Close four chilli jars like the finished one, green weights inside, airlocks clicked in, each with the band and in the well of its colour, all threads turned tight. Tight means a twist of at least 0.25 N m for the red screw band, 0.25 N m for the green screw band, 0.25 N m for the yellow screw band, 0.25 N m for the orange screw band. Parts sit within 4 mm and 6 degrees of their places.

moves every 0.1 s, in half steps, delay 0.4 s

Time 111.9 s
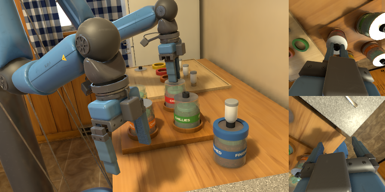C523 R483577343512599492443500418094e413543391 L517575442506600497453500412034e444531481

L491476543494488489500
L485488572493480485500
L479502591496476489500
L477510598499474496500
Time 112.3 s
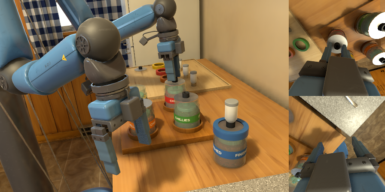C523 R483577343512599492443500418094e413543391 L516571444509599495454500411034e442532483

L475514598500474500500
L475516598501474502500
L475518598501474502500
L472518597501474502503
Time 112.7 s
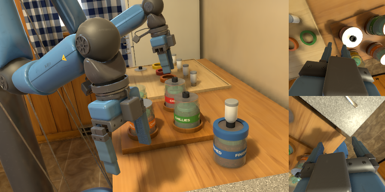C523 R483577344512599492443500418094e413543391 L512571462518598494470499405034e431538492

L472516597503472501500
L473516599503472501500
L473516599501474502500
L473516599501474502500
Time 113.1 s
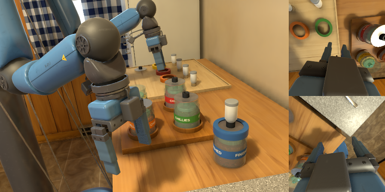C523 R483577343512599492443500418094e413543391 L506575484517598497490499401034e421541499

L475516598501474502500
L475516598501474502500
L472516597503474501500
L473516599503474501500
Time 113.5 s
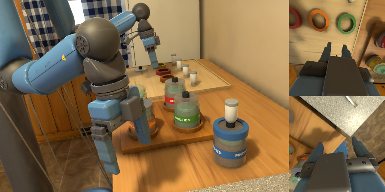C523 R483577344512599492443500418094e413543391 L500578507516599501511499401037e414542503

L473516599501474502500
L475516598501474502500
L475516598501472502500
L475516598501472502503
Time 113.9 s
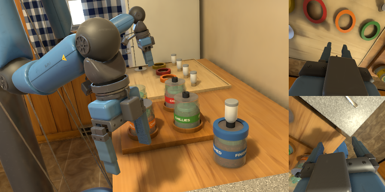C523 R483577343512599492443500418094e413543391 L494582529515599504531499405037e411543504

L475516598501474502500
L475514598500474500500
L474516596502474499500
L476518590503476501500
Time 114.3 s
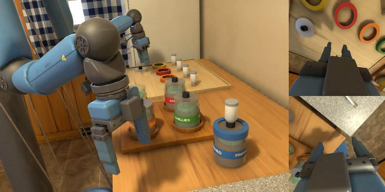C523 R483577343512599492443500418094e413543391 L488586551513599506550499414037e413542508

L483518566501482502500
L490518541500490500500
L495512518502496499500
L499502504
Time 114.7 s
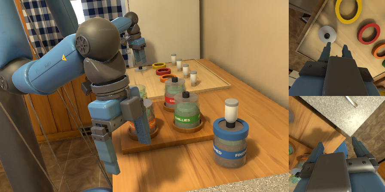C523 R483577344512599492443500418094e413543391 L482590572511599508566499425040e417541514

hold
hold
L500514500
L501530502501498502500
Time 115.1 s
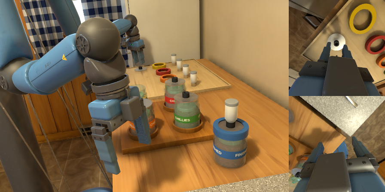C523 R483577344512599492443500418094e413543391 L481593578510599509570499428040e418541516

L501536502
L503532501
L500520500
hold
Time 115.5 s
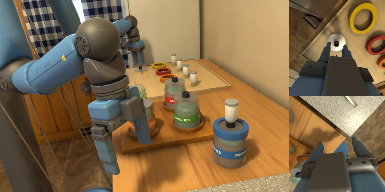C523 R483577343512599492443500418094e413543391 L481596578510599509570500429040e418541516

hold
L500498500500500500470
hold
hold
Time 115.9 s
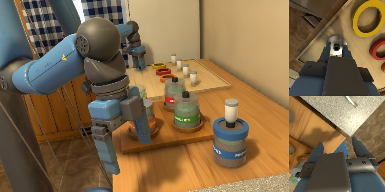C523 R483577344512599492443500418094e413543391 L481600578509599510570500429040e418541516

hold
hold
hold
L499498496
L499486484500504500500
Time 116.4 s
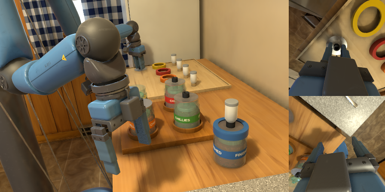C523 R483577344512599492443500418094e413543391 L481600578509599510570500429021e418541516

L502474466500510500500
L501470439500520500500
L500472416500526500500
L500474403500528500500
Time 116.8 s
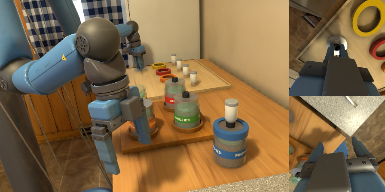C523 R483577344512599492443500418094e413543391 L481599576510599510569500428021e418541515

L502476401500530500500
L502478401497530499500
L500480401497530499500
L500480401498530501500
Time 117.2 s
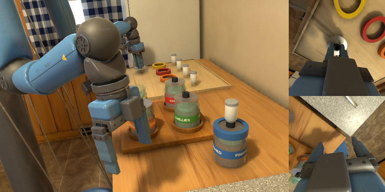C523 R483577343512599492443500418094e413543391 L482592556511599508553501415021e411543507

L502478401498530501500
L501478399498530501500
L501478399498530501500
L501478399498530501500
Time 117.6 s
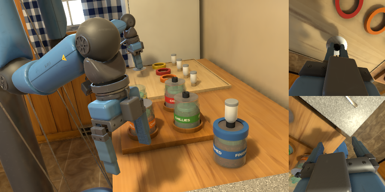C523 R483577344512599492443500418094e413543391 L482588537513599505534501406021e402543501

L503480398497530499500
L502480401497530499500
L502478401498530501500
L501478399498530501500
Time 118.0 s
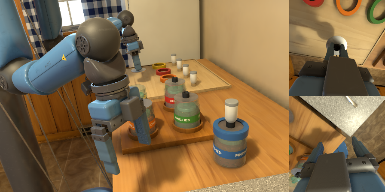C523 R483577343512599492443500418094e413543391 L482583515513599502512501401021e397543501

L503478398500530500500
L503478398500530500500
L503478398498530501500
L502478401498530501500
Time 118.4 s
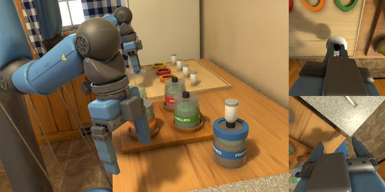C523 R483577344512599492443500418094e413543391 L482578490514599499486501401021e398543503

L502478401498530501500
L501478399498530501500
L503478398498530501500
L502484401498530501500
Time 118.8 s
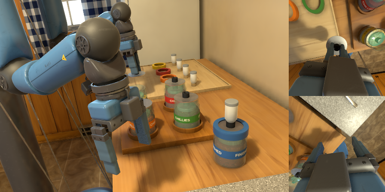C523 R483577343512599492443500418094e413543391 L482573470513599496466501406021e405543502

L502490409498528501500
L501500432500520500500
L500510456500514500500
L500508479
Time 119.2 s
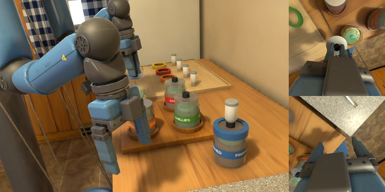C523 R483577344512599492443500418094e413543391 L482569448512599493445500416021e415542494

hold
hold
hold
L500500500
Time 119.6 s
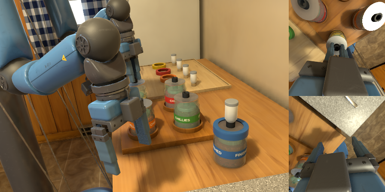C523 R483577343512599492443500418094e413543391 L482570437510599492436500423021e419541490

hold
L500506500
L498518501
L497524499497500499500
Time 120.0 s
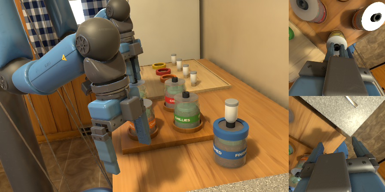C523 R483577344512599492443500418094e413543391 L482570437511599491436500423021e419541490

L500520500
L500512500
hold
hold
